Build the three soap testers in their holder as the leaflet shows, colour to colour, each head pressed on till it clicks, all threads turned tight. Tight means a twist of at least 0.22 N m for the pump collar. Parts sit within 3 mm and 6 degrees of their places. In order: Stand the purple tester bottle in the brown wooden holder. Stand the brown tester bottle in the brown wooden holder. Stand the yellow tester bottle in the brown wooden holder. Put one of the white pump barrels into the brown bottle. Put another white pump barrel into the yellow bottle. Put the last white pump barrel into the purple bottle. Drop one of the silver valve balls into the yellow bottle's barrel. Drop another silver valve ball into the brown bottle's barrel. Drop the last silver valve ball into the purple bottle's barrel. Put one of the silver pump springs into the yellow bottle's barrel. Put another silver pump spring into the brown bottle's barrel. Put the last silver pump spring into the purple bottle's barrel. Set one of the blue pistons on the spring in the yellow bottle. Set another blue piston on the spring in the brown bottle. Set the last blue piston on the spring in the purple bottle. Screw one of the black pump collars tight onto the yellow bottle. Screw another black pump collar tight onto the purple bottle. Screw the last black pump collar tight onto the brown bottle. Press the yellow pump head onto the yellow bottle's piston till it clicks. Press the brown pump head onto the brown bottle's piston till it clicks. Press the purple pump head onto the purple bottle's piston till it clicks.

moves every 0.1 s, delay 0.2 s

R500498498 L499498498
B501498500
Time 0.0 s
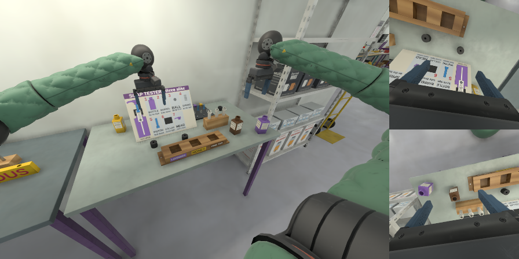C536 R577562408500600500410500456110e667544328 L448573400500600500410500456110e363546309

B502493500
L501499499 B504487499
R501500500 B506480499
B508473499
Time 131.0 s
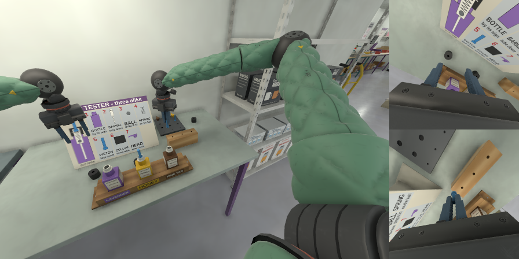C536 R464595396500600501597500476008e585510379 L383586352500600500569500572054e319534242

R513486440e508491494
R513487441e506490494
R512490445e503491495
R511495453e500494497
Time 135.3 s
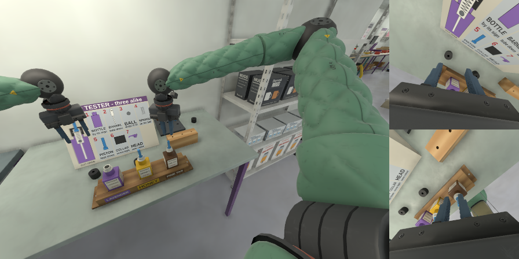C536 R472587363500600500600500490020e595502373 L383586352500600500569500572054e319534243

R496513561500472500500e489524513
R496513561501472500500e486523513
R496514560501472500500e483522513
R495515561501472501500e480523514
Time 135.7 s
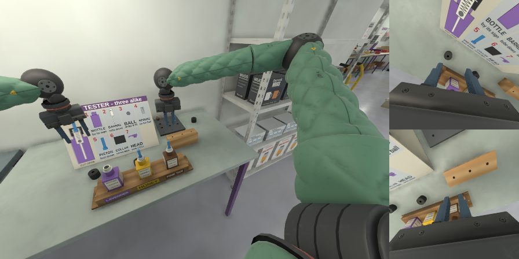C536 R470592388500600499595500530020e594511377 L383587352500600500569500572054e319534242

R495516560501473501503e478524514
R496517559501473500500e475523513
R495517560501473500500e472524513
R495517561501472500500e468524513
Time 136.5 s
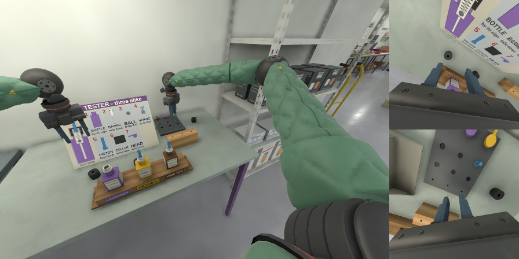C536 R465607443500600499541501591023e579528385 L383586352500600500569500572054e320534242

R496520543501480500500
R498517527501487501500
R499512513501493501500
R500506504
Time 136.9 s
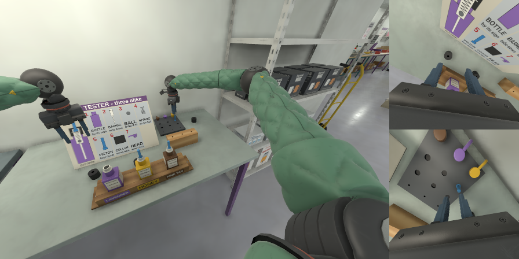C536 R464616463501600499510501600023e566537389 L383586351500600500569500572054e320533242

R500501500
hold
hold
hold
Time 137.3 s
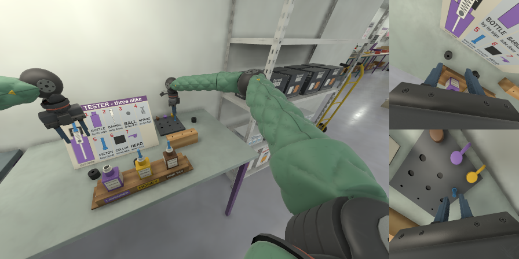C536 R463619465500600499506501600023e564540389 L383586351500600500569500572054e320533242

hold
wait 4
R501497499
hold
hold
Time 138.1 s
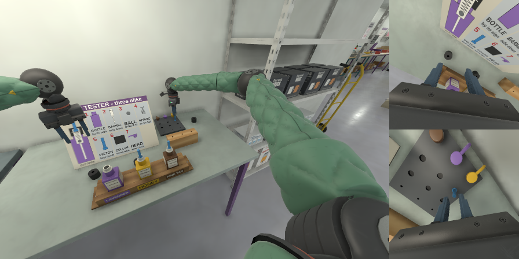C536 R463619465500600499506501600023e564540389 L383586351500600500569500572054e320533242

hold
R501507499
R502515499
R502519499
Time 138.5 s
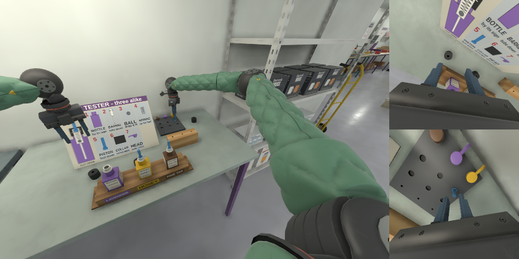C536 R463619465500600500506501600023e564540389 L383586351500600500569500572054e320533242

R501516500
R501510499
hold
hold
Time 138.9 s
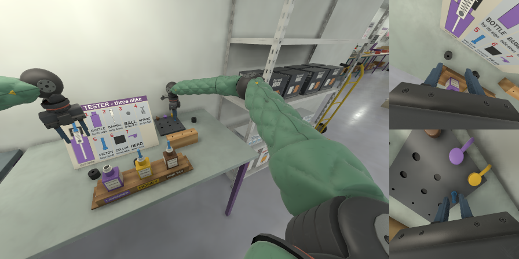C536 R464627465500600499506501600023e564544390 L383586351500600500569500572054e320533242

R501498499501500500485
hold
hold
hold
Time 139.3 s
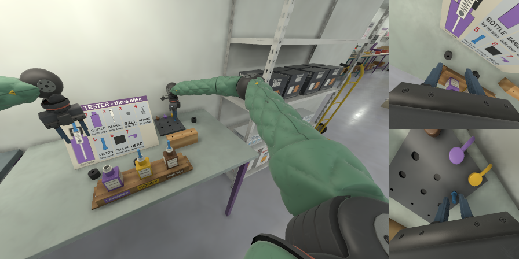C536 R464627465500600500506500600021e564544390 L383586351500600500569500572054e320533242

R500498499500500500497
hold
hold
hold
R501487499
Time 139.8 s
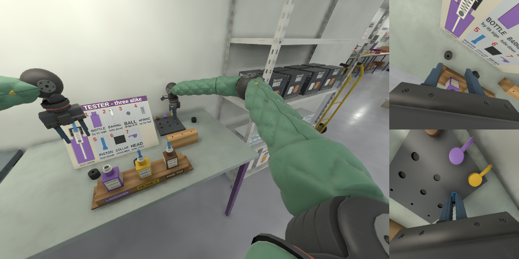C536 R463627465500600500506500600008e564544390 L383586351500600500569500572054e320533242

R501473498
R499457491500499500500e494483498
R496450482500498500500
R490449469500496500500
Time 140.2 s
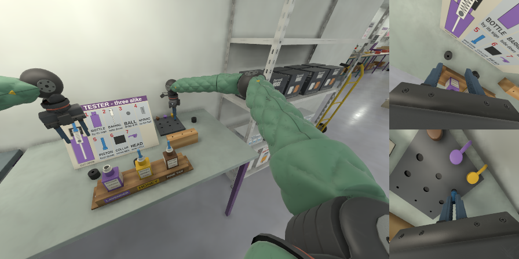C536 R464620465500600500506500600008e564542389 L383586351500600500569500572054e320533242

R486458456499494500500
R483466448499492500500
R483473444500492500500
R483478443500492500500e498487497
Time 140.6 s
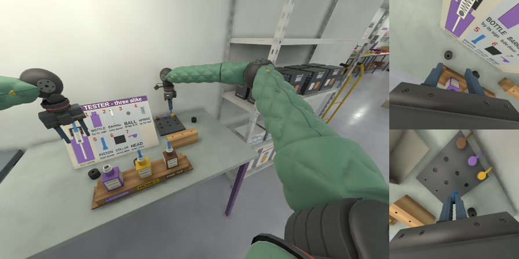C536 R460603454500600500500500600008e568531388 L383586351500600500569500572054e320533242

R483481442499492500500e493488498
R481483440499491500500e490491499
R481486440499491500500e489492499
R482488440500491500500
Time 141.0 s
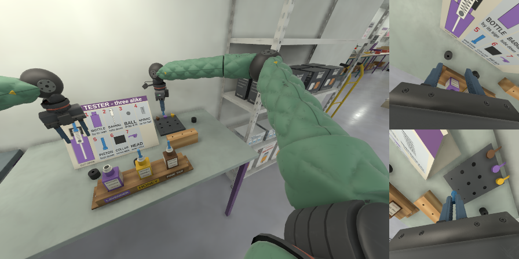C536 R451593427500600500487500599008e571523385 L383586352500600500569500572054e320533242

R482490439500491500500
R482491440499492500500
R482492440499492500500
R481493440499491500500e476494500
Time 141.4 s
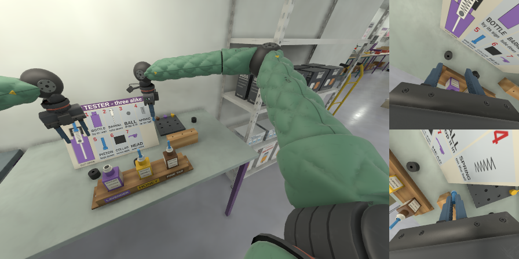C536 R443588402500600501474499597008e569518384 L383586352500600500569500572054e320534242

R481494438499491500500e473492499
R482494440500492500500
R482495439500491500500
R481497439499491500500
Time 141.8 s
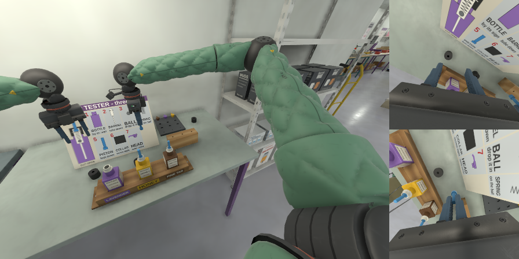C536 R435586376500600500462500593008e562513383 L383586352500600500569500572054e320533242

R482499440499491500500
R482500439499491500500e462496497
R483501440500491500500e461495495
R484503444500492501500e461498495
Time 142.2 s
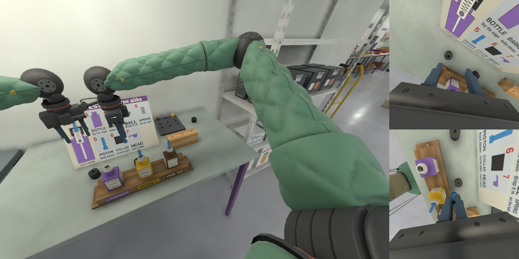C536 R427585351500600500450500587008e550510383 L383586352500600500569500572054e320533243

R487505454499494501500
R492508471499496500500
R497511486
R500506495
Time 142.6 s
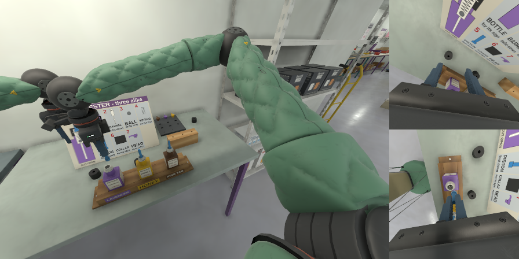C536 R421587330500600500441500581008e535507380 L384587352500600500569500572054e320534243

R501501498
hold
hold
hold
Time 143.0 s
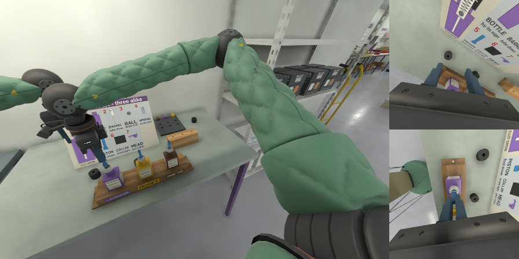C536 R420590327500600500441501581008e532509380 L384587352500600500569500572054e320533243

hold
R502499500
hold
hold
hold
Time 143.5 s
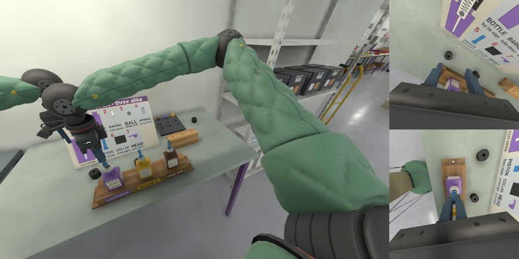C536 R420590328500600500441501581008e532509380 L384587352500600500569500572054e320534243

hold
hold
R502499500
hold
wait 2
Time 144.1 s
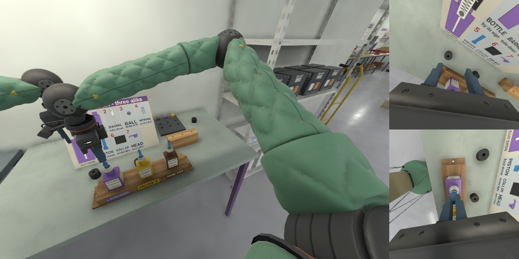C536 R420590328500600500441500581008e532509380 L384587352500600500569500572054e320534243

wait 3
R501503499
R502507499
R502510500
R501509500
R501505499
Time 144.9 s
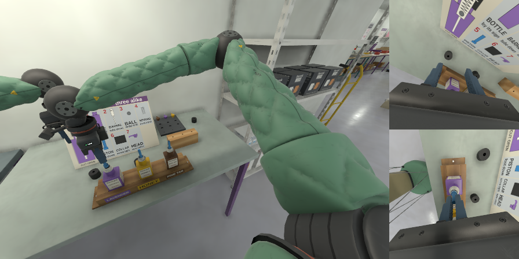C536 R420592328501600500441501581008e531510380 L384587352500600500569500572054e320534243

hold
hold
hold
R502498499500500501512
hold
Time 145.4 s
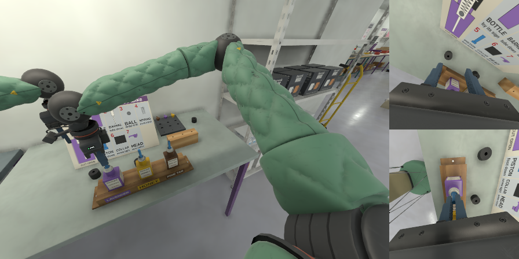C536 R420595328501600500441500581008e531511381 L384587352500600500569500572054e320534243

hold
hold
hold
hold
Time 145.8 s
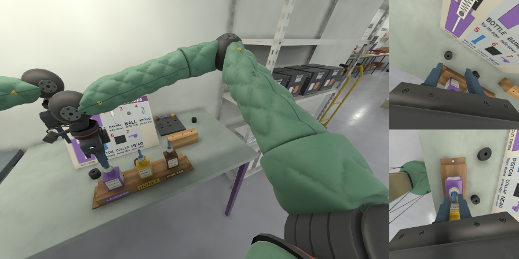C536 R420595328500600500441500581020e531511381 L384587352500600500569500572054e320534243

R501493500 L497498497
R501483500 L488496493
R503479505500493500506 L482496489
R506484515500482500500e510505503 L480499488
R510499526500472500514e515517508 L485501491
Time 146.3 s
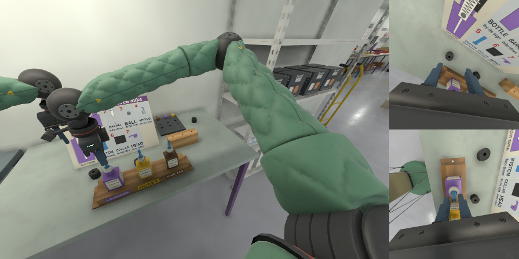C536 R420592328500600500441500581020e532510380 L381586351500600500569500572054e319534241

R512516533500466500500e517530513
R513530537500462500508e517539515
R513538538500460500500e514539513
R512541535500461500507 L501498499
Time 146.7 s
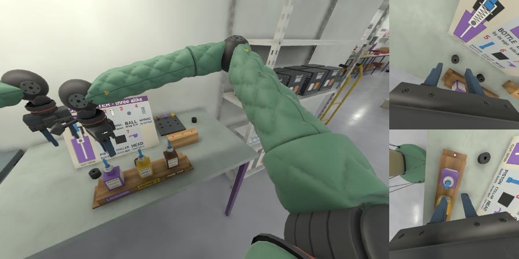C536 R423591338500600500416500554034e539515384 L375586348500600500569500572054e318535236

R512544533501462500500
R511544530501466500504
R509539523500474500500
R506531515500483500500e503522504
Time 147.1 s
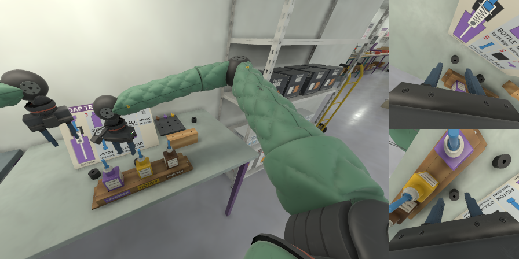C536 R427607351500600499400500507049e547530388 L375587347500600500569500572054e317535234

R503523507500491501500e498515502
R502512502501496501500
R502504500501499500500
R501499499
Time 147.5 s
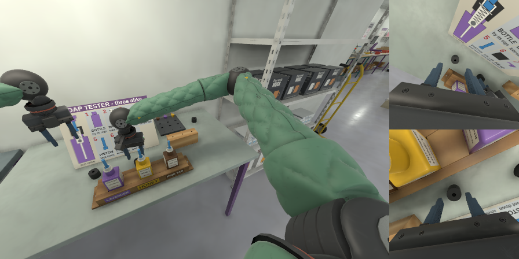C536 R430623360500600499404500472053e549539390 L375586347500600500569500572054e317535234

hold
hold
hold
hold
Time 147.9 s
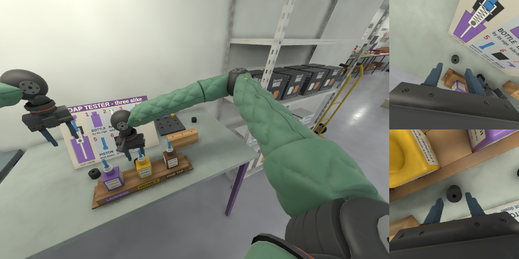C536 R430625360500600500404500471053e549539390 L375586347500600500569500572054e317535235

R501507499
R501516499
R501521499
R501519500
R501511500
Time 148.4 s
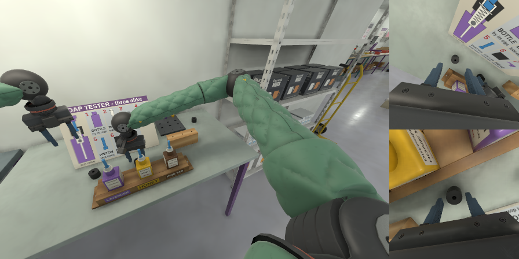C536 R430628360500600500404500472053e548541390 L375586347500600500569500572054e317535235

hold
hold
R502499499500500500479
hold
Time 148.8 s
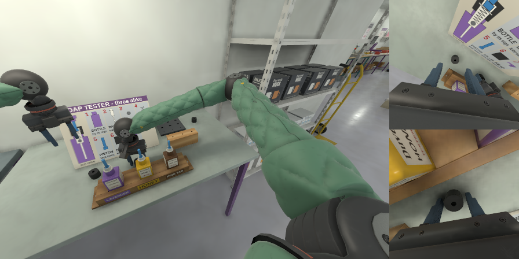C536 R430634360500600500404500472053e548545390 L375586347500600500569500572054e318535235

hold
R501498500
hold
hold
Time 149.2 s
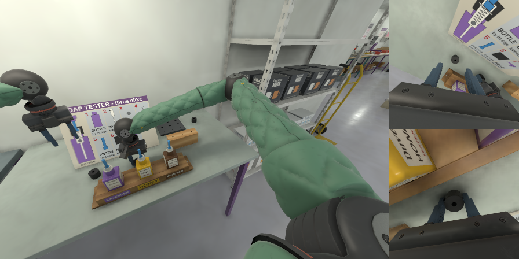C536 R430634360501600500404501472039e548545390 L375586347500600500569500572054e318535235

R501499499500500501492
hold
R501499500500500500500
hold
R501498499
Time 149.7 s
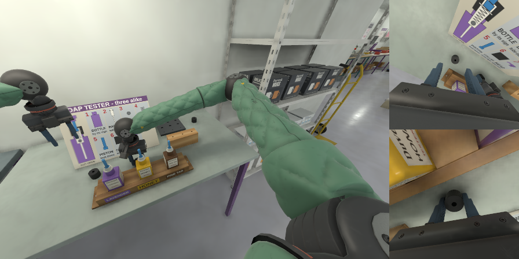C536 R430634360500600500404500472039e548545391 L375586347500600500569500572054e318535235

R501496499 L502500499
R502488499 L504508498
R502476499 L507518497e500506505
R503461498500497500500 L511532495
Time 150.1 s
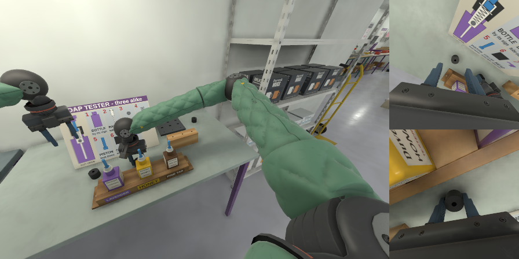C536 R430634360500600500404500472039e548545390 L375587347500600500569500572054e318535235

R504449496500494500500e504477497 L514542494
R506443493500488500500e506474496 L515550493
R509440490500481500500e509475496 L516552493
R513443486500473500500e511479496 L514547494
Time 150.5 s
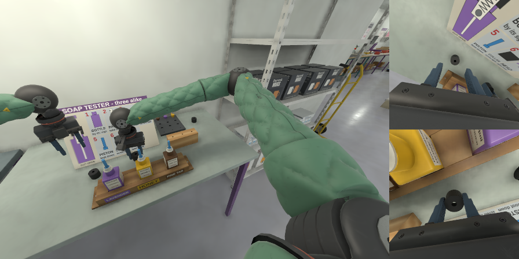C536 R431619360500600500405500468039e550537390 L378599346500600500569500572054e317539235

R516449483500467500500e510483496 L512538495
R519457480500463500500e511489497 L509529496
R519465479499461499500e509493498 L505517498
R519475479499461499500 L503508499
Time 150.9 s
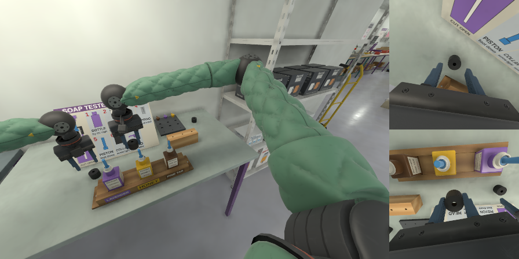C536 R435596354500600501424500435039e556526388 L384620343500600500569500572054e317547238

R518480479500461500500
R518488480500463500500 L501498499
R516494483500468500500e507507502
R511502488500478500500
